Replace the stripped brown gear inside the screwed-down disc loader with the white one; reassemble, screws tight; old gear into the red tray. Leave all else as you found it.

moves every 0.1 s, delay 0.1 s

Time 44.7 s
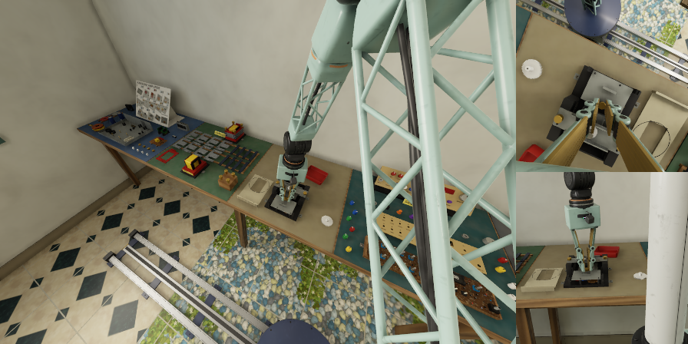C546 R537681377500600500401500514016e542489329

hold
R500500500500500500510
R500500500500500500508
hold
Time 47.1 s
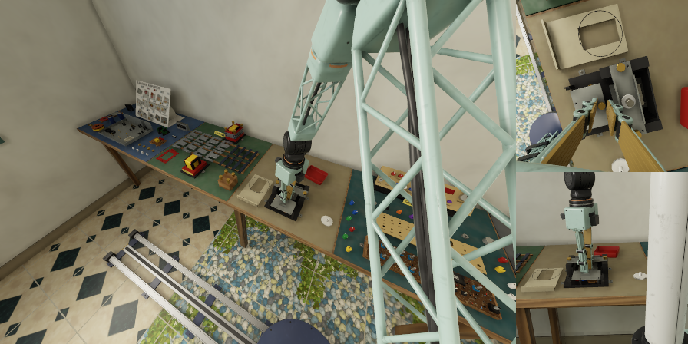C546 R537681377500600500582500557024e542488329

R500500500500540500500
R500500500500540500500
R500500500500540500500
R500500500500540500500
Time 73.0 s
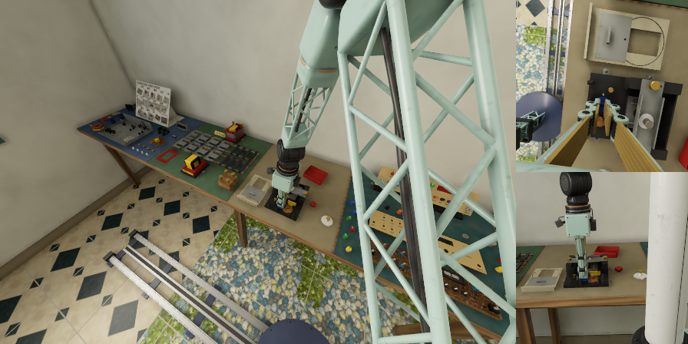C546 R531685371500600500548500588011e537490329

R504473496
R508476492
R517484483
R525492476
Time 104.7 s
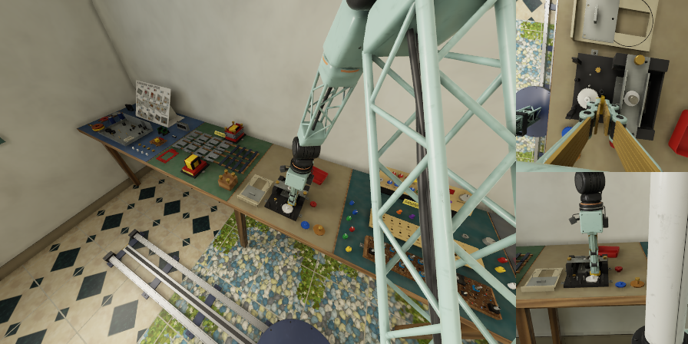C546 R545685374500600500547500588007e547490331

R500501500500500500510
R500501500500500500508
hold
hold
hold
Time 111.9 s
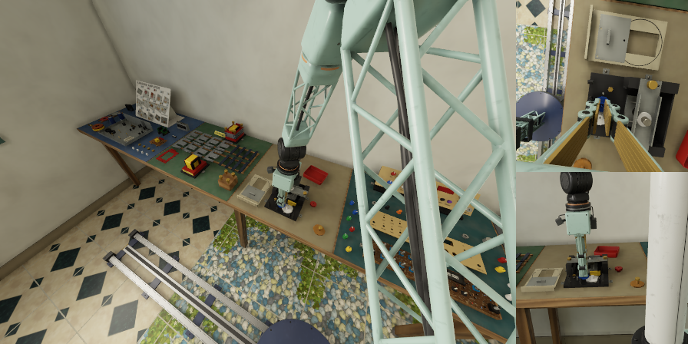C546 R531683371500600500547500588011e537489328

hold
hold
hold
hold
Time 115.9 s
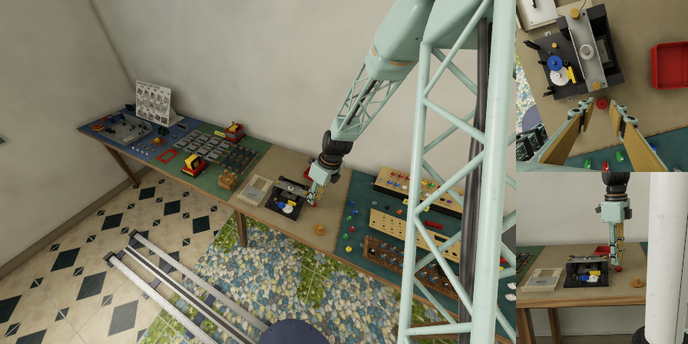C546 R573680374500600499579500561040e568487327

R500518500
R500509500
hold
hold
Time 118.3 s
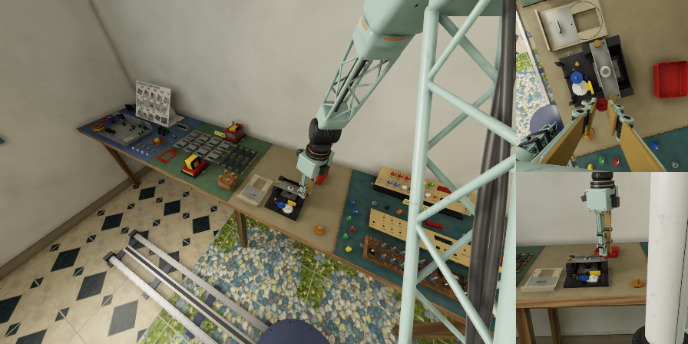C546 R555666374501600500579499561028e554477317

R447504500
R451509500
R462519501
R475528501
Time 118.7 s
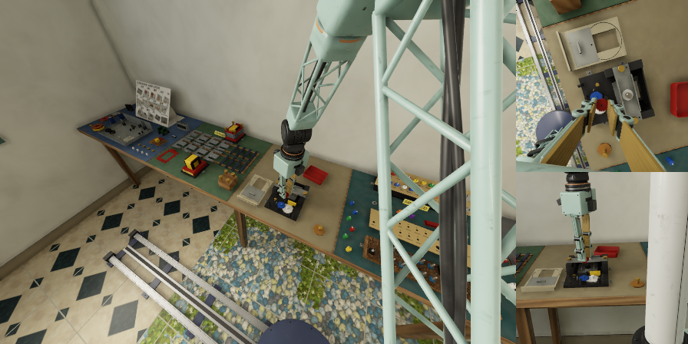C546 R532667374502600500579499561028e539479318

R488528501
R496521500
R500511500
R500504500
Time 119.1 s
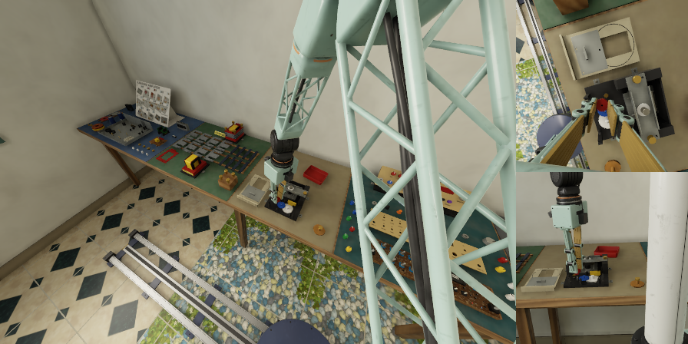C546 R525678374501600499579500561028e533486325

hold
hold
R500501500
R500503500
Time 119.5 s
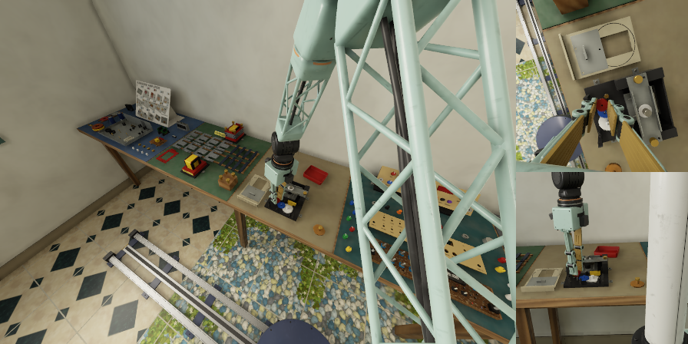C546 R525679374500600500579500561028e534487326

R500505501
R500506501
R500506500
R500505500
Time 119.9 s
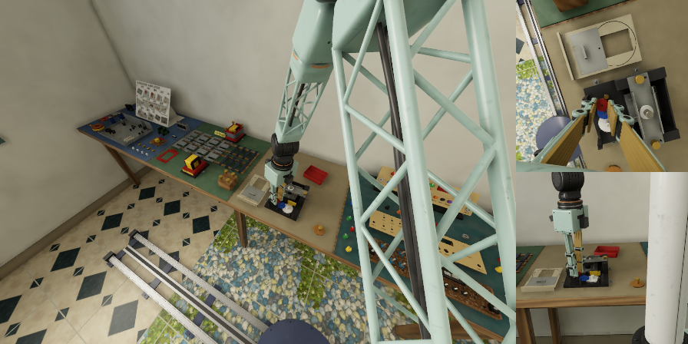C546 R525681374500600500579500561028e534488327

R500505500
R499506500
R499506500
R500506500
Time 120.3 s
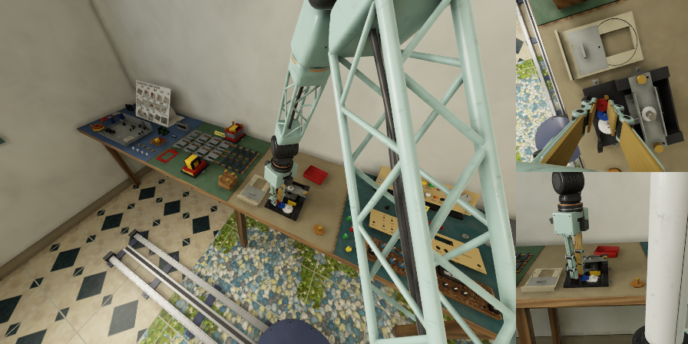C546 R525683374500600500579500561028e533490329

R500504500
R500500500
hold
hold
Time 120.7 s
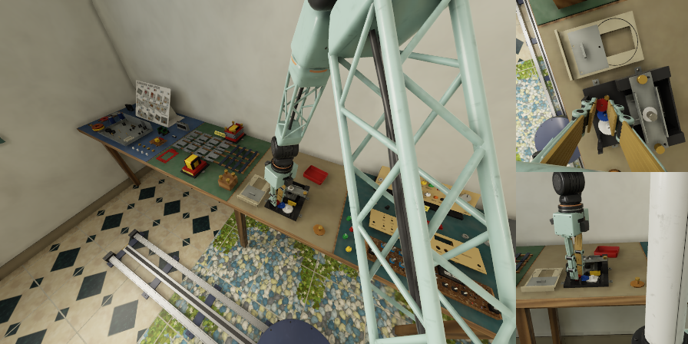C546 R525684374500600500579500561028e533490329

hold
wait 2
R500500501500500500510
R500500501500500500509
hold
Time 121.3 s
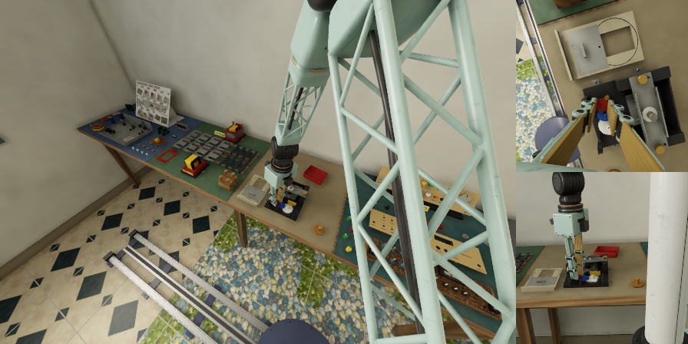C546 R525684374500600500579500561028e533490329

hold
hold
hold
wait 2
R500487500
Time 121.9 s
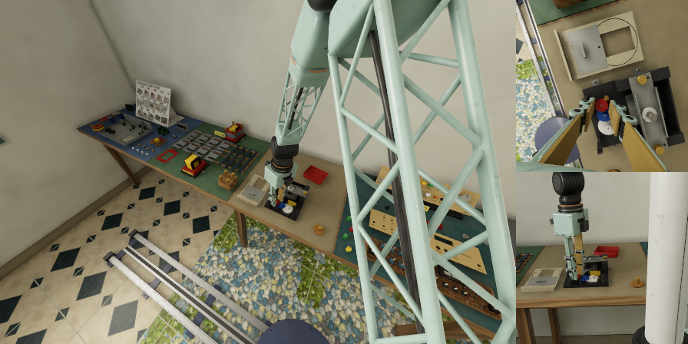C546 R525684374500600500579500561037e533490329

R499475500
R496475501500499500500
R491486505500497500487
R481494509499493500500
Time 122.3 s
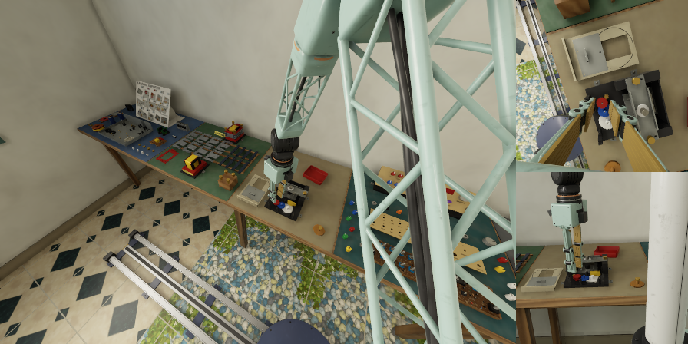C546 R524675375500600500579500562037e534485324

R470497514499488500500
R460500519499485500500
R456501521499484501500
R456501522500483501500
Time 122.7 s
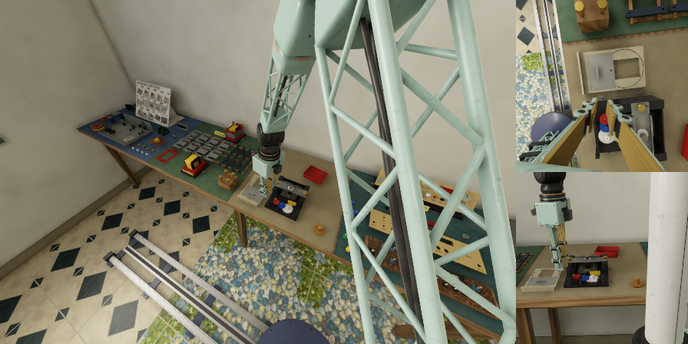C546 R510674381500600499566501575024e526487324

R459502520500484501500
R469506514500489502500
R481510510501493502500
R491514505
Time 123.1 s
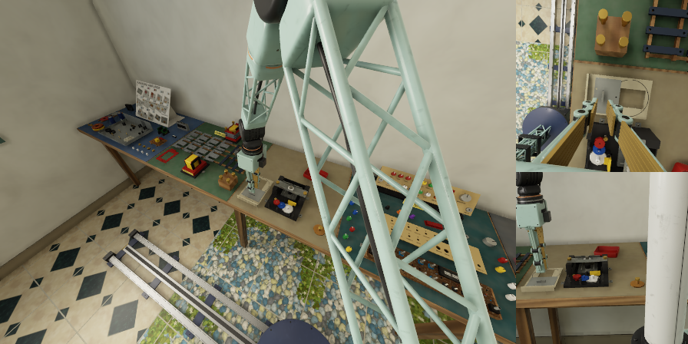C546 R494676389501600497549502587024e516493327

R495515502
R499510501
hold
hold
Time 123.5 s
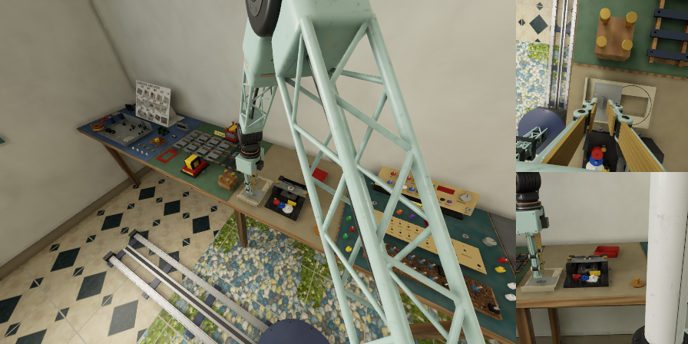C546 R492681390500600498547502588024e513497330

hold
R501505499
R501510499
R500515500
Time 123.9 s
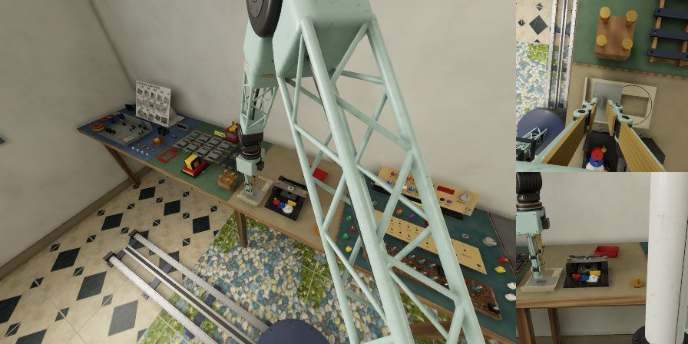C546 R493682390499600498548502588024e514497331

R500516501
R500512501
R500506500
R500502499
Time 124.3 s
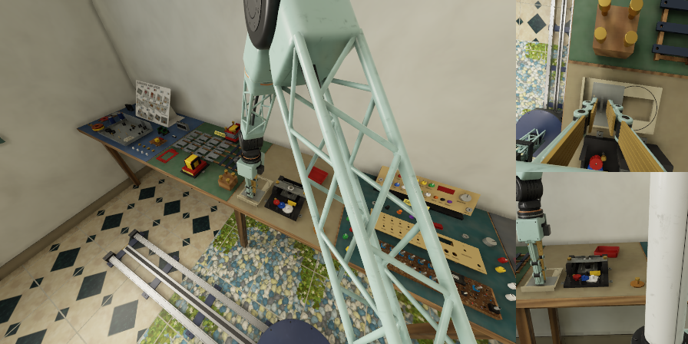C546 R493688390499600498548502588024e513502334

hold
R500500500
R500499500500500500476
hold
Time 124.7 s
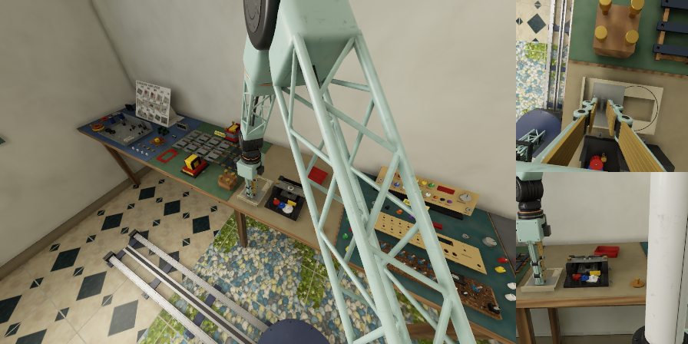C546 R493688390499600498548502588024e513502334

hold
hold
hold
hold
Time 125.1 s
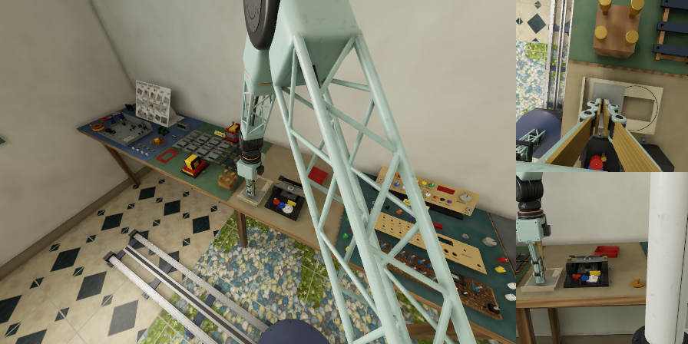C546 R493688390499600498548502588005e513502334

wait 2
R500492500
R501484499
R507474496
R513471493
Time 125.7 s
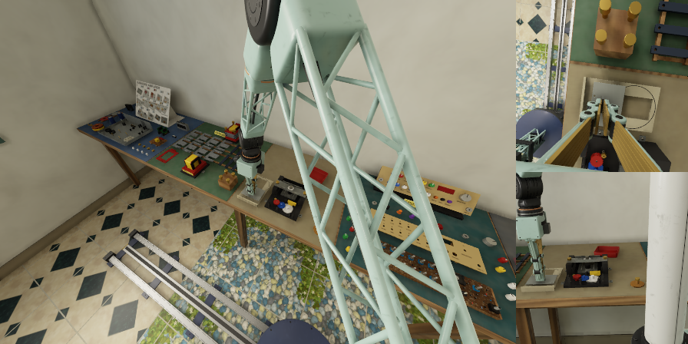C546 R493684390499600498548502588005e513499332

R523474487
R532483482
R539492479500500499500
R542497477
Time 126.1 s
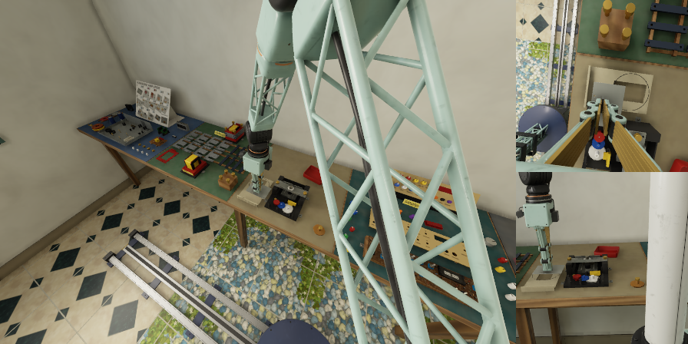C546 R502674384499600499547501588005e521489325

R543500476
R543500475
R539500478
R533501481500500498500
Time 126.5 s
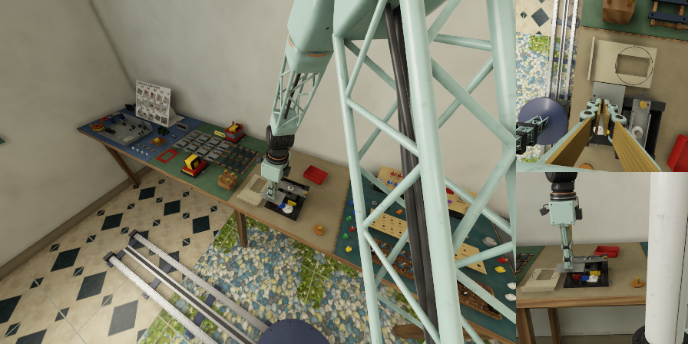C546 R521673374498600500547501588005e533483322

R523507486
R513512492
R506514498
R502512500
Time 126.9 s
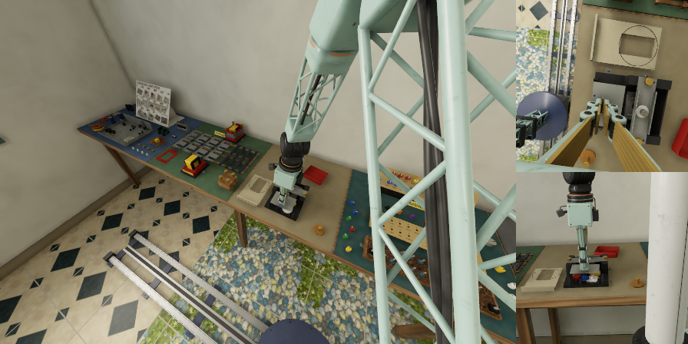C546 R532676368499600501547500588005e539482322

R500507500
hold
hold
R500500500
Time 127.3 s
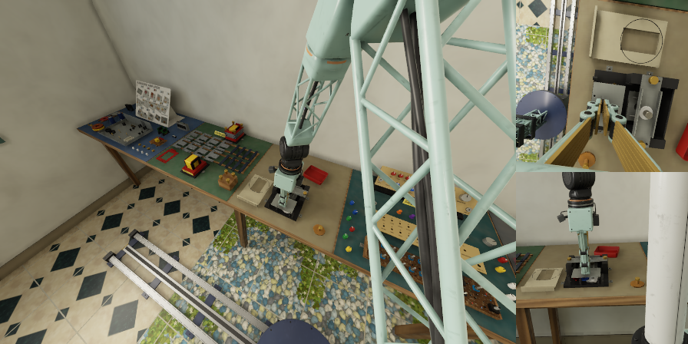C546 R532679367500600500547500588005e538485325

hold
R500503500
R500505500
R499506501
